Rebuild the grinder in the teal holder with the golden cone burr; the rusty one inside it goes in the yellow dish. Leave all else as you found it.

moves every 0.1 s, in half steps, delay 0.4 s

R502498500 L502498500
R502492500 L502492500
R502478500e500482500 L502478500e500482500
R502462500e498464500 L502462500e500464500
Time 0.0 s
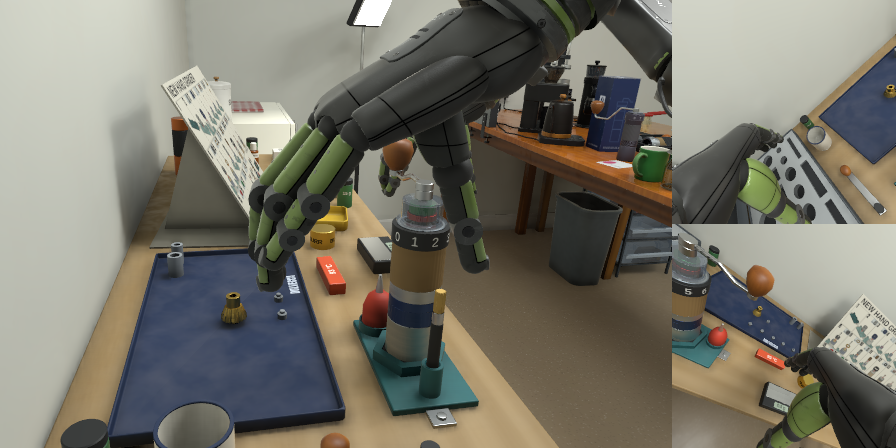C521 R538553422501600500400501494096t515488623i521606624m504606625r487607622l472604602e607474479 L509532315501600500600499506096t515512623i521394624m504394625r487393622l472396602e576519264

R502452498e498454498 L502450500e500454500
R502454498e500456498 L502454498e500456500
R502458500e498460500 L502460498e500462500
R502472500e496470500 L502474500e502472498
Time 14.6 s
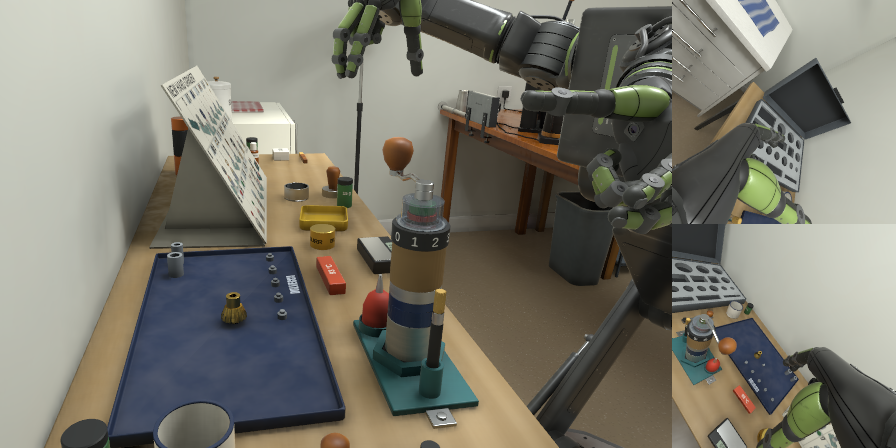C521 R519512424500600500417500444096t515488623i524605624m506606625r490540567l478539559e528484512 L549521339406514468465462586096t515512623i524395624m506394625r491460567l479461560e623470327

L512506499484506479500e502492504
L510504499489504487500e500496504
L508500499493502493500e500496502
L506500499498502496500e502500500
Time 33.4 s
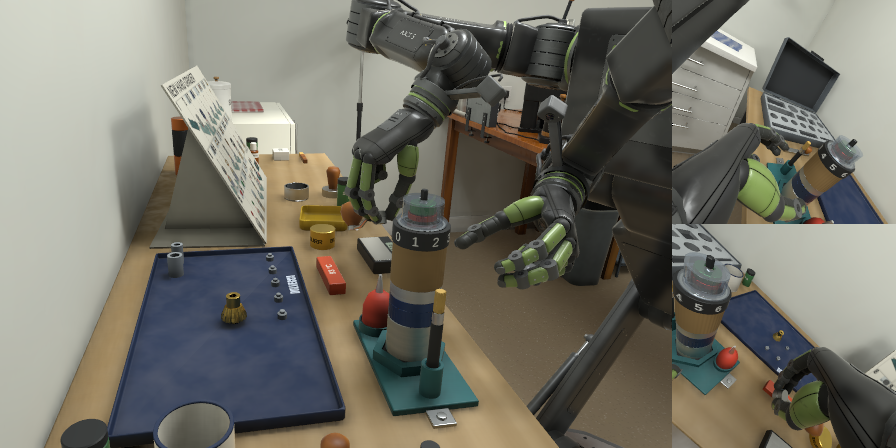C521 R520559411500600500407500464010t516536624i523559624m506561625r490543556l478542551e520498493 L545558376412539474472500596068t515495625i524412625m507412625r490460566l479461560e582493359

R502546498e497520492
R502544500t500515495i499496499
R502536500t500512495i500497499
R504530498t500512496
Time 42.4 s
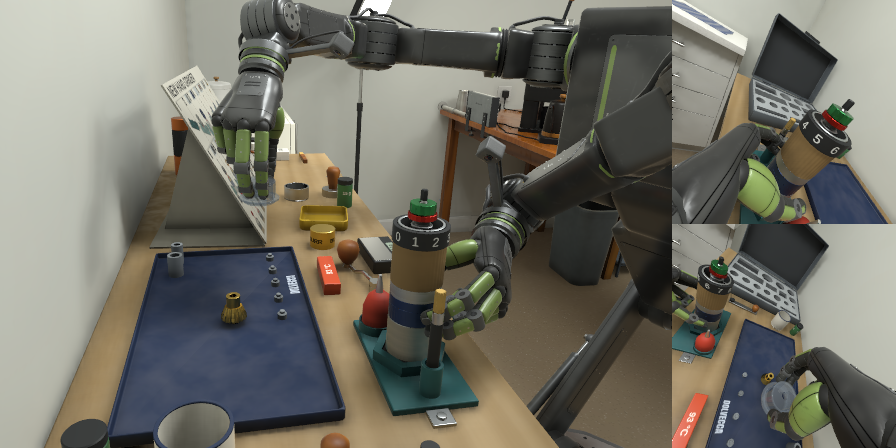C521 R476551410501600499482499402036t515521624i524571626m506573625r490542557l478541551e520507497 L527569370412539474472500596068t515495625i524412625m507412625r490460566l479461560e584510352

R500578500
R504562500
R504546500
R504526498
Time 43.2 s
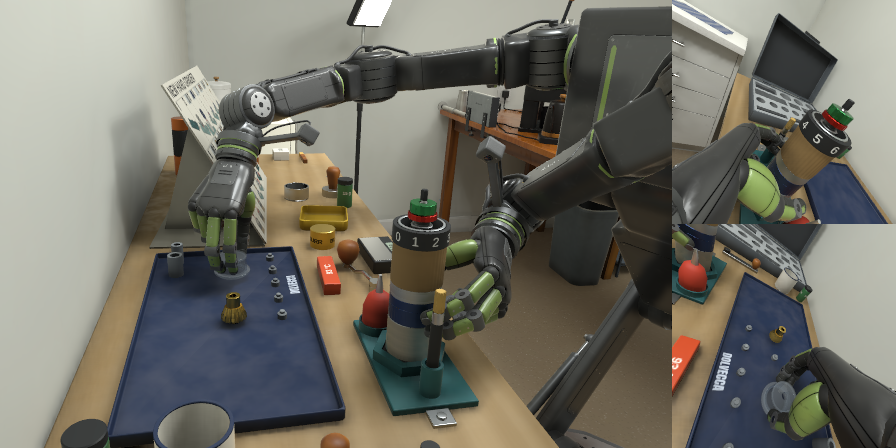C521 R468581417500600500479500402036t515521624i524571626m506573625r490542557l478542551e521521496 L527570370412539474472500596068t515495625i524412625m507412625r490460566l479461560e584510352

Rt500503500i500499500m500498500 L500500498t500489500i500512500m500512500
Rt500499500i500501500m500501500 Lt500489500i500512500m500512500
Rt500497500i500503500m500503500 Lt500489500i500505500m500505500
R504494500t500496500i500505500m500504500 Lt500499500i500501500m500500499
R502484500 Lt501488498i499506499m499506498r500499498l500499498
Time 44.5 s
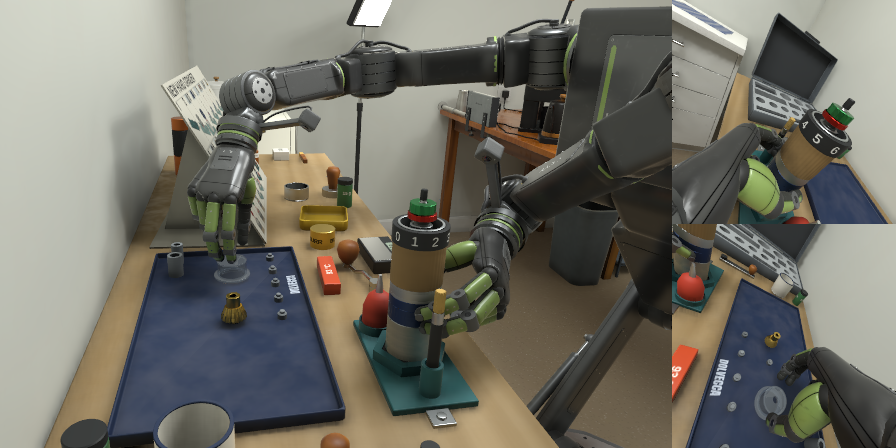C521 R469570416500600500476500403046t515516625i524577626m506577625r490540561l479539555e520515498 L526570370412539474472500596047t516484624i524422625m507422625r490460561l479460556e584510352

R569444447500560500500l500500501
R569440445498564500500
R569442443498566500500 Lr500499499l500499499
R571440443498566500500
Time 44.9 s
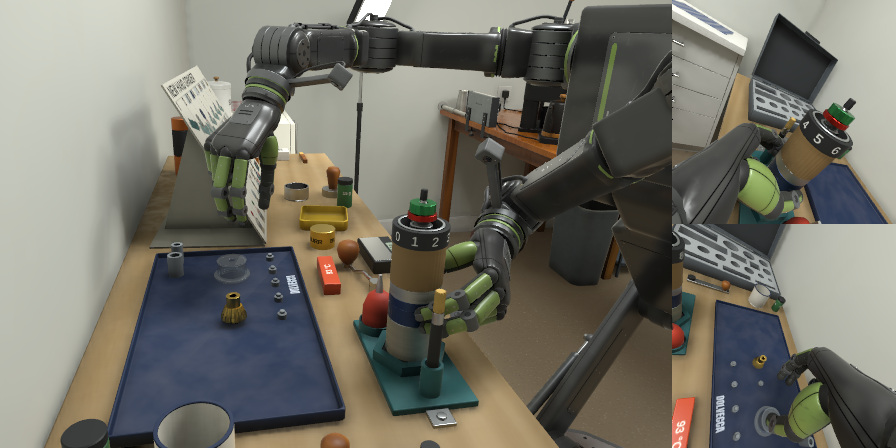C521 R479555408500600500447500415046t515516625i524577626m506577625r490540565l479539558e520503498 L526570370411538474472500596047t516484624i524422626m507422625r490460558l479460553e584511352

R573440443498564498500e512450398
R573442443498564498500e523446389 Lr499499499
R575448440500564498500
R577454440500564500500
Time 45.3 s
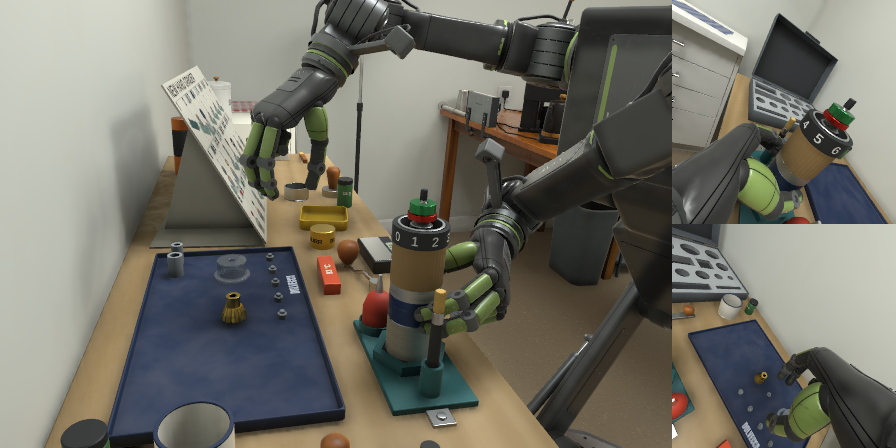C521 R494543396500600500414500449046t515516625i524577626m506577625r490540566l479539559e520493483 L526570370412539474472500596047t516484624i524422626m507422625r490458557l478458552e584511352

R580468438500564500500
R580486436500564500500e568482375
R567512447500562498500e566500389
R549534463500562500500e555526408
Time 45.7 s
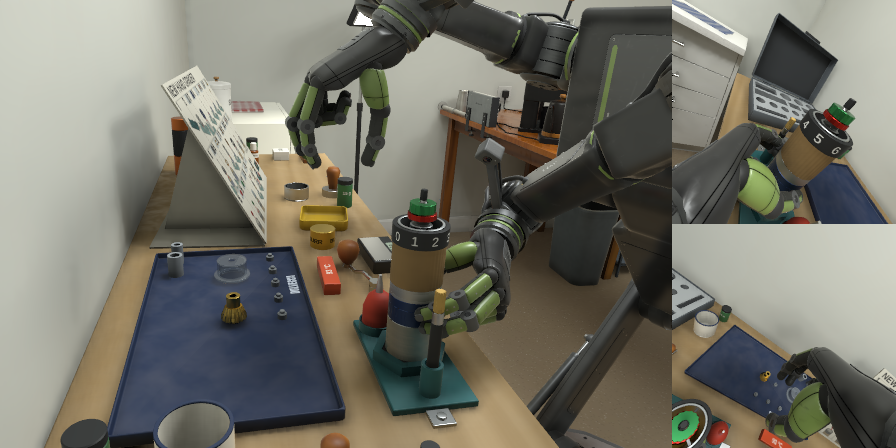C521 R509531384500600499400500494046t515516625i524577626m506577625r490540566l479539559e527483459 L526570370412539474472500596047t516484624i524422626m507422625r490458556l478458551e584511352

R526546481500554500500e538538434
R509546493500542500500
R502534500498528500500
R502520502498516500500
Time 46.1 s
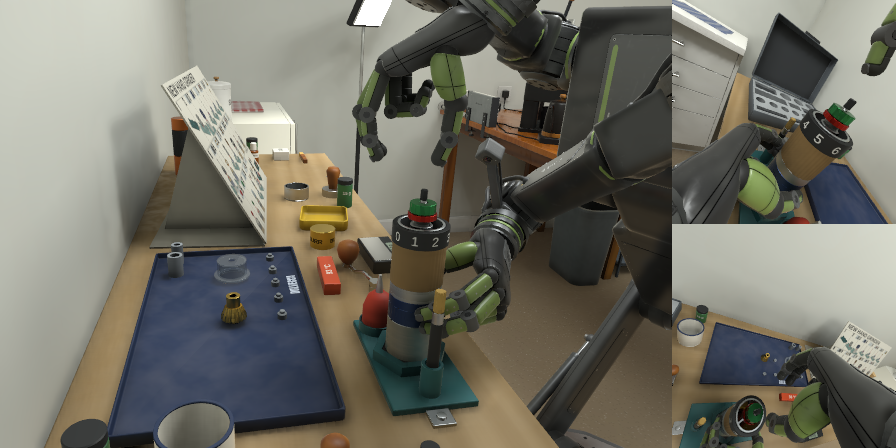C521 R524531371500600500408500540046t515516625i524577626m506577625r490540566l479539559e540483435 L526570370411538474472500596047t516484625i524422626m507422625r490458556l478458551e584511352

R500506504500508500500
hold
hold
hold
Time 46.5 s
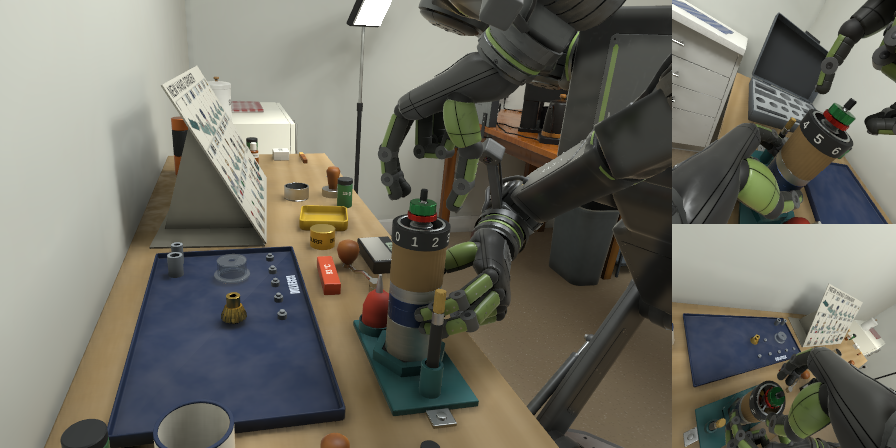C521 R526540369500600499424500565046t515516625i524577626m506577625r490540566l479539559e543489429 L526570370411539474472500596047t516484625i524422626m507422625r490458556l478458551e584511352

hold
hold
R500498504
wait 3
Rt500510500i500490500m500490500
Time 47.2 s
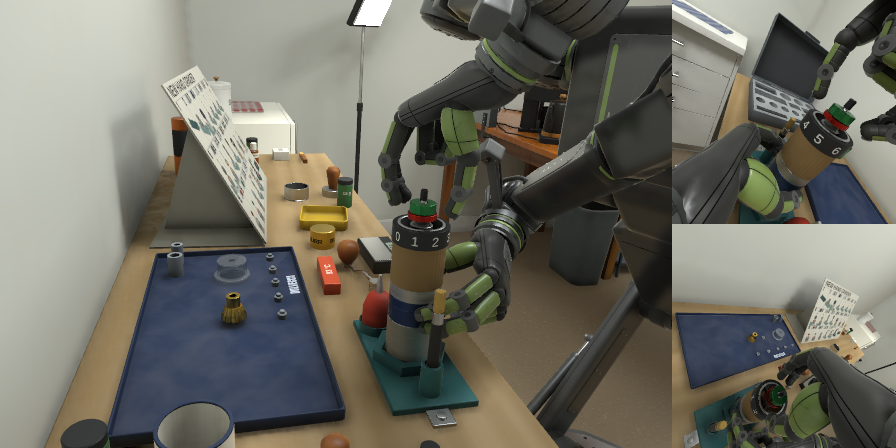C521 R526540369500600500425500566046t515516625i524577626m506577625r490540566l479539559e543490429 L526570370411538474472500596047t516484625i524422626m507422625r490458556l478458551e584511352

Rt500512500i500487500m500488500
Rt500512500i500486500m500487500
Rt500511500i500493500m500494500
Rt500499500i499498500m500494500
Rt501510497i498492498m500495498
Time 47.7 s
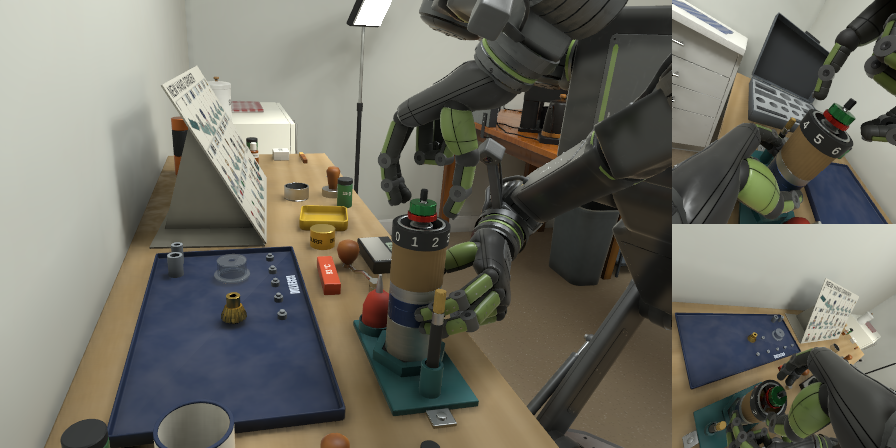C521 R526540370500600500425500566035t515521625i524571626m506572626r490540566l479539559e543490429 L526570370411538474472500596047t516484625i524422626m507422625r490458556l478458551e584511352

Rt502524491i497485495m499488495r500500497l500501498
Rt503531487i497482493m499486492l501500497
Rt503526490i498484494m499488494r500500497l501501497
Rt504529489i498483494m499487494r500500497l501501498
Rt504529488r500500497l500500498 Lt500469492
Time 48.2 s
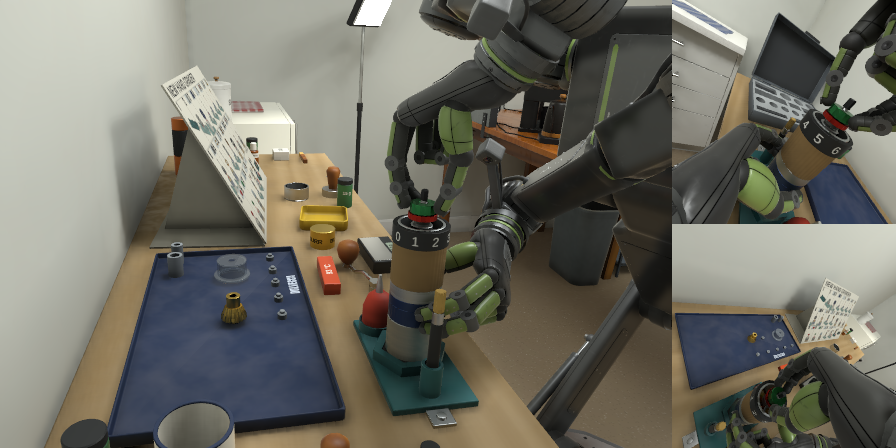C521 R526540370500600500425500566020t515528625i524563626m507563626r490540566l479539559e543490429 L526570370411539474472500596047t516484625i524422626m507422625r490458556l478458551e584511352

Rt504525491i497486495m500489495r500500497l500500498
Rr500500497l500500498
Rl500501498
hold
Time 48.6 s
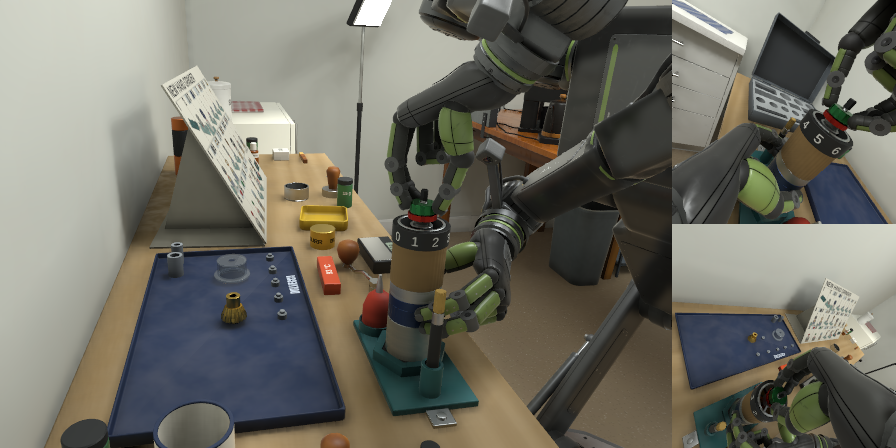C521 R526540370500600500425500566018t514530624i525562626m505562625r490540561l479540555e543490429 L526570370411539474472500596047t516484625i524422626m507422625r490458556l478458551e584511352

Rr499501498l500501498
R500498502500494500500
R500498502500478500500
R502498502500466500500r500502499l500501500
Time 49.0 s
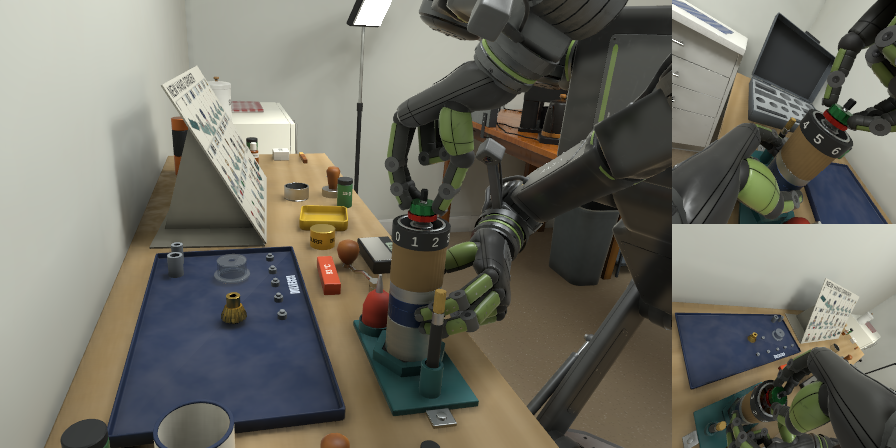C521 R526540370500600500425500566018t515530624i525562626m506562625r491540558l479540552e543490429 L526570370411538474472500596047t516484624i524422626m507422625r490458556l478458551e584511352

R502498502500460500500
R502496502500460500500t501527489i496484494m500489495
R502496502500460500500t500530487i496482493m500488494e481488530
R502498500500460500500t499533485i496479492m500487494
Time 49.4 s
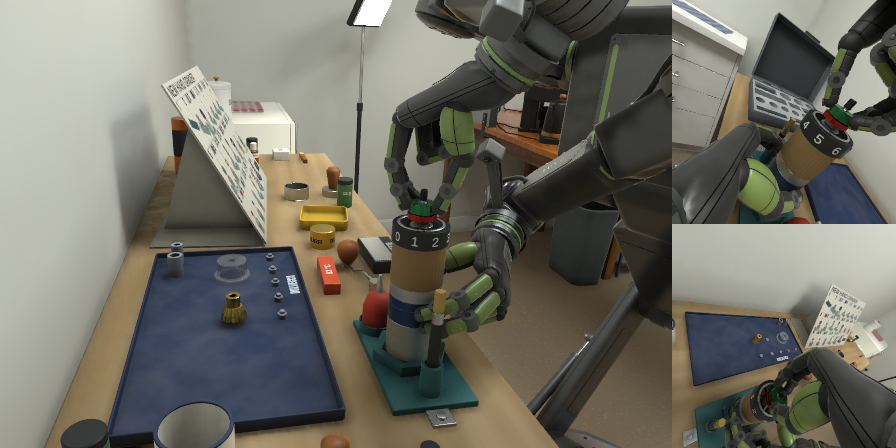C521 R526540370500600500416500555018t517530624i525563626m506561625r490541556l478541551e541489432 L526570370411538474472500596047t516484624i524422626m507422625r490458556l478458551e584511352

R502496500500460500500t497534484i497477491m500486493
R502496500498458500500
R502498500498458500500t494533485 L502502504
R502498500500466500500e487492527
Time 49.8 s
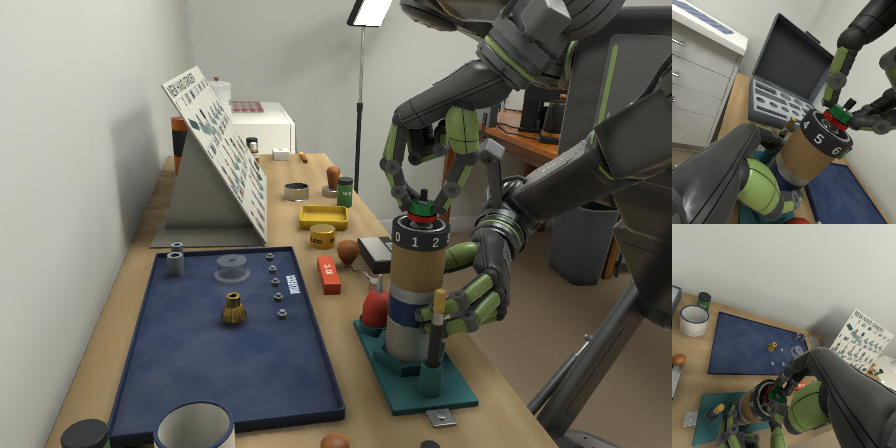C521 R526540370500600500404500528017t522530624i523564626m505560624r490543556l478542551e537487438 L526570370412538474472500596047t516484625i524422626m507422625r490458556l478458551e584511352

R502498500500482500500
R502498500500494500500t498532486i496480492
Rt500524491i496485494m501488494r500501499l500500499
Rt502523492
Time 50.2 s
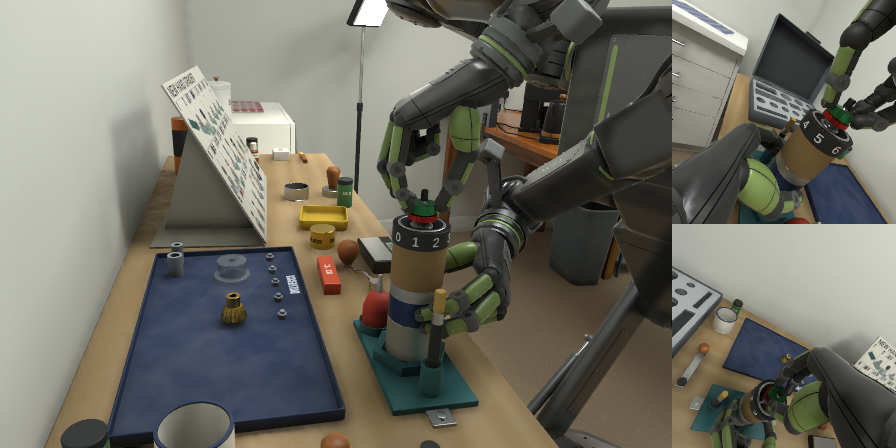C521 R526540370500600500400500499017t517531624i525563626m505562625r490543556l478542551e533485444 L526570370412538474471500596047t516484624i524422626m507422625r490458556l478458551e584511352

R502498502500486498500t502519494i498488496m500490496
R502498502500448498500t502517495i498489497m499491497
R502498504500416500500t503516495i498491497m500492497
R502498504500404502500t503514496e463514576
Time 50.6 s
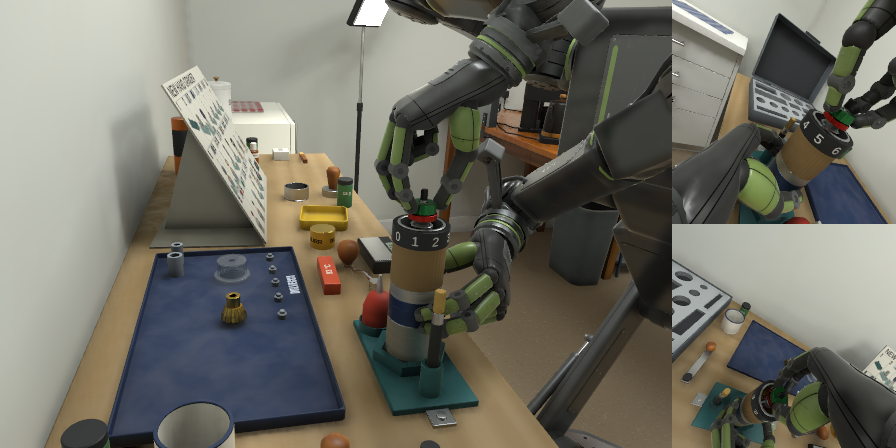C521 R526540369500600500400500496018t512530624i524562625m507563625r490543555l478542550e533485445 L526570370411538474472500596047t516484624i524422626m507422625r490458556l478458551e584511352

R502498504500402500500t503515496m500492497
R504498502502402500500t502516495i498489497 Lt499469492i498518496
R504498502500404500500t502518495m500491497
R502500502500408500500e484536540
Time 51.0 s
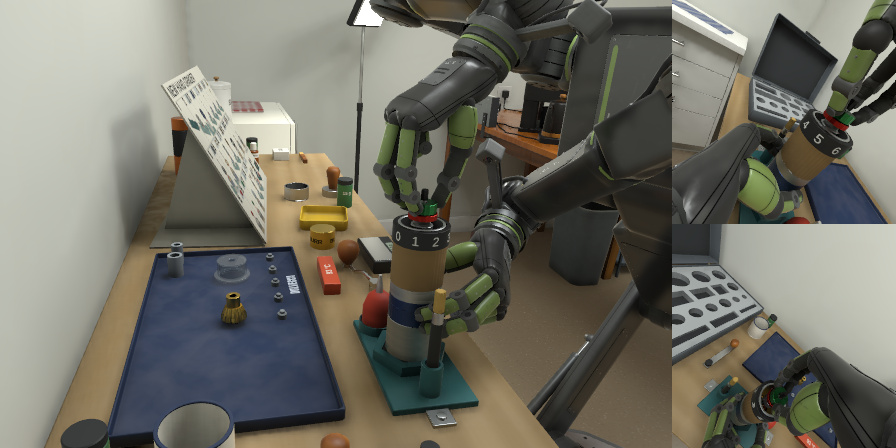C521 R526540370500600500415500447019t513529624i524562626m507563625r490543555l478542550e526487457 L526570370412538474472500596047t516484624i524422626m507422625r490458556l478458551e584511352

R502500502500412500500t502517495m500492497
R502500502502414500500
R502500502502414500500
R502500502500410502500t503516495i498490496
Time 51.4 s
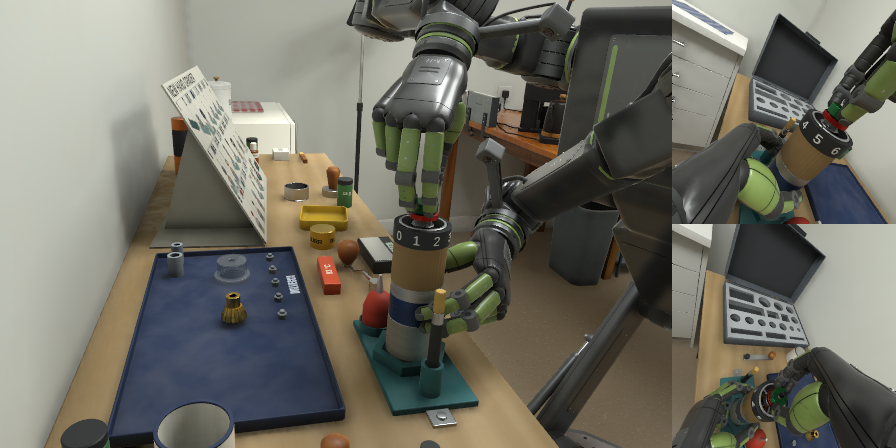C521 R526540370500600500470500405018t513529624i524562626m507563625r490543555l478542550e521494469 L527570370411538474472500596047t516484624i524422625m507422625r490458556l478458551e584511352

R502500504500404502500
R502500504502402500500
R502500502502402500500
R502500502500408500500t503515495m500493497
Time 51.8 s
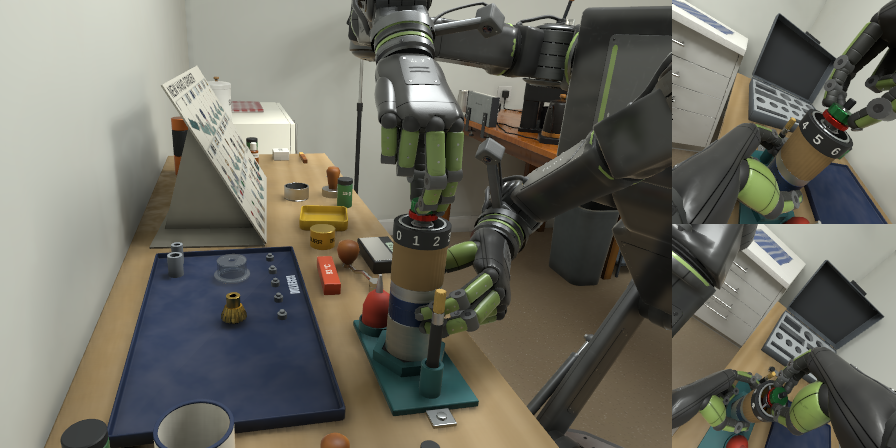C521 R526540370500600500533500406018t513529624i524562626m506563625r490543555l478542550e521503466 L526570370411538474472500596047t516484624i524423625m507422625r490458556l478458551e584511352

R502500502500416502500t503515496
R500500504500428502500t503516495
R500500504502458502500m500494498
Rt502517495e520488478
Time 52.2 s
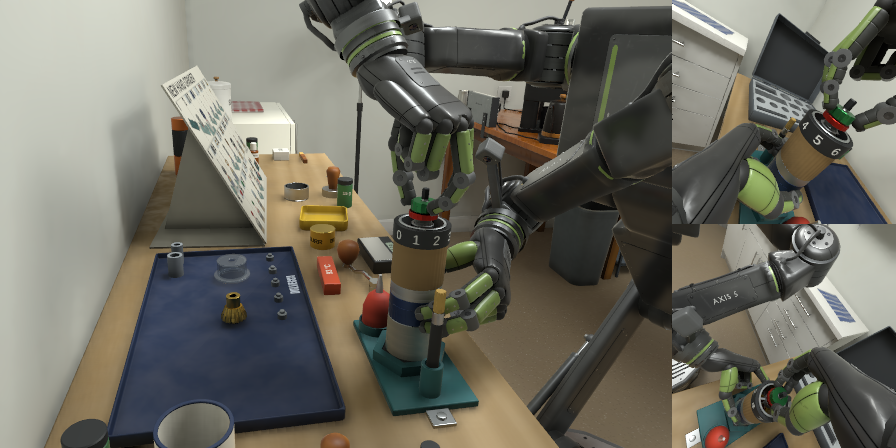C521 R526540370501600499590499457019t514529624i524562625m506562625r490543555l478542550e527506448 L527570370411538474472500596047t515484624i524423625m507422625r490458556l478458551e584511353

hold
hold
hold
R502500504500508500500t502512497i498493498m500496499
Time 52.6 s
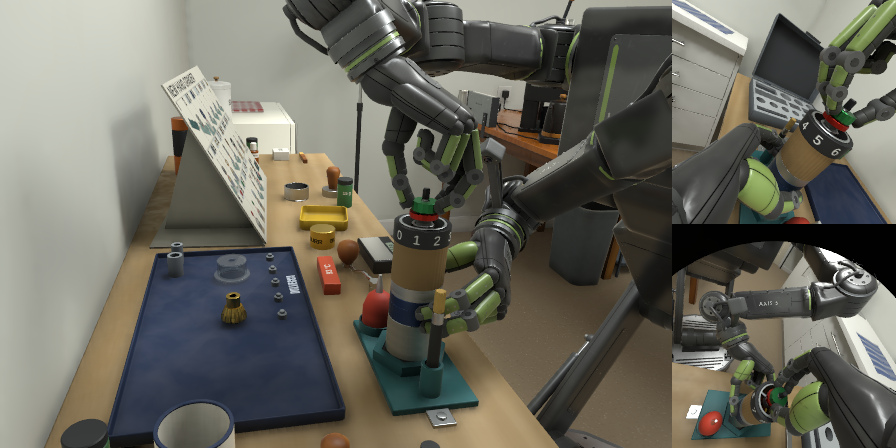C521 R526540370500600500598500481019t515529624i524562625m506562625r490543555l478542550e535502435 L527570370411538474472500596047t515485624i525423625m507422625r490458556l478458551e584511353

R502500504500522500500t501503500i500498500m500499500
R500500504500550500500t500499500i500501500m500501500
R500500504498576502500t501497500i500503500m500503500e443516596
R500498504498594500500t501496500i500507500m500506500r500500501
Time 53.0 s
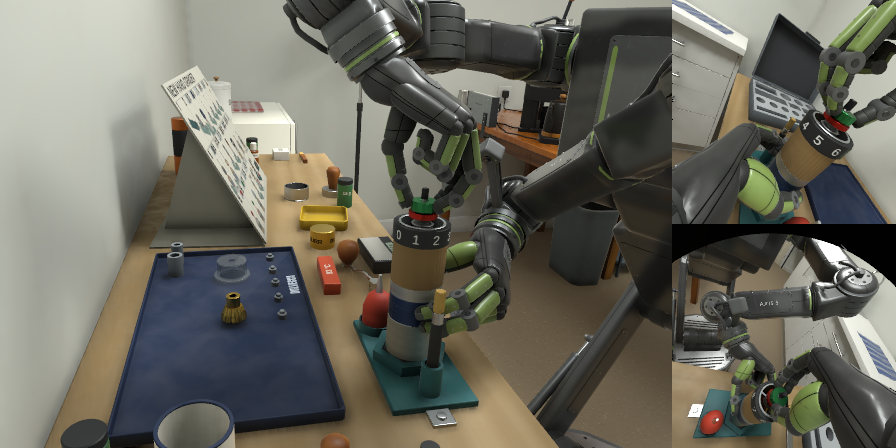C521 R526540370500600500598500479019t514529624i524562625m506562625r490543555l478542550e535502436 L527570370411538474472500596047t515485624i524423625m507422625r490458556l478458551e584511352

R500498502498604500500t501496500i500507500m500506500r500499502l500500503e460494604
R502498500498604500500t501498500m500505500r500498506l501497504
R504494500496596500500i499502500m500501500r500496505l501499504e485458572
R504494500496590498500t500501500r500498506l501497504
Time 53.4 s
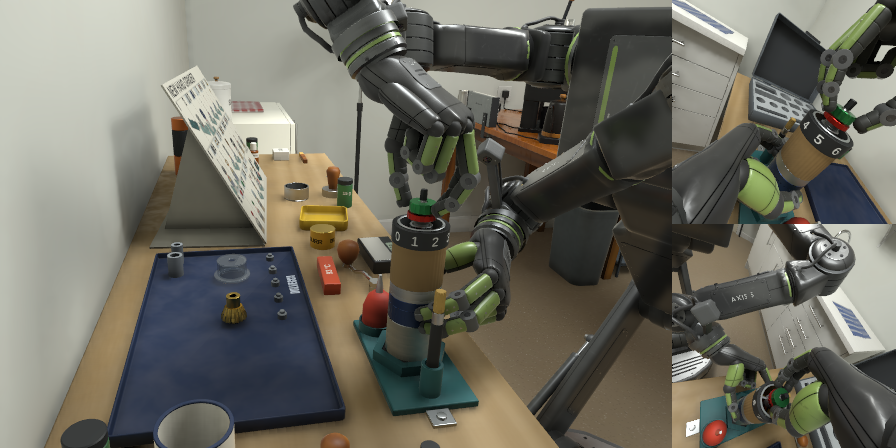C521 R526540370500600500576501435026t514525624i524566626m506567625r490543555l478542550e525505453 L526570370411538474472500596047t515484624i524423625m507422625r490458556l478458551e584511352

R502496500496586498500r500500504l501499505e503444530
R502500500498584500500r500501503
R504496500498586500500r500500502
R504496498498588498500r500500502e509484471
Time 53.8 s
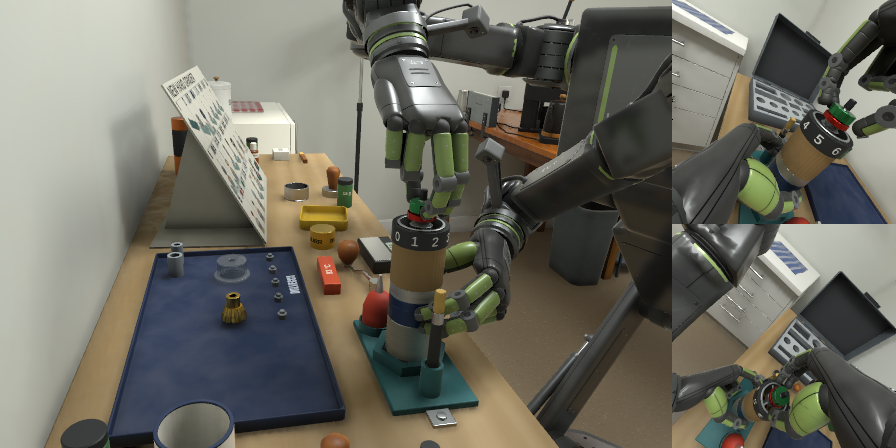C521 R526540370500600500514500401032t515523624i524570625m506570625r490540562l479540555e521497469 L526570370412538474472500596047t515484624i524423625m507422625r490458556l478458551e584510352

R502496498498592498500l500500501
R500498498500600498500
R502496498500606500500
R502498500500608500500
